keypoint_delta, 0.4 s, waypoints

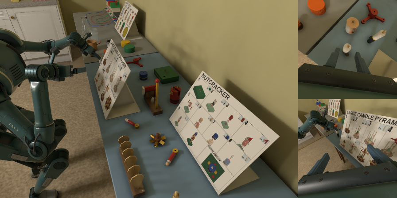R -356 452 801, 25 41 88, 97 -6 -24, 110. L -361 608 1251, 43 79 43, 72 -1 -70, 45. Base. Camera 1474, 0 62 79, 100 0 0

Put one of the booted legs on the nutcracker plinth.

R500500500 L522545524497502503496501502
